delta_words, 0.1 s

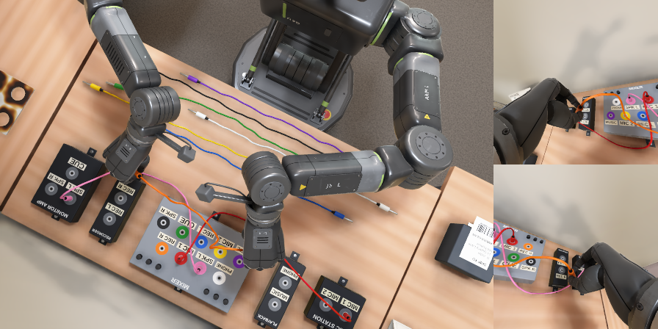R -236 930 81, -8 99 -12, -70 -14 -70, 2, tips 15 35 124, 16 58 125, 7 45 65, -10 42 58, -22 41 52. L 21 863 -84, -2 99 -17, -1 17 99, 1, tips 15 -35 124, 16 -57 126, 7 -44 66, -10 -42 58, -21 -41 53. Base. Camera 1150, 1 99 11, 100 -1 0

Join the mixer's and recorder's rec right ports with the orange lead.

R left 28 near 14 tipnear 9 cw 4 tipright 9 close 2t501505499i501494498m500500500r500501499l500500500 L left 73 down 4 near 4 ccw 4 tipleft 13 close 1t501488496i501512496m500500498r499499499l500499498
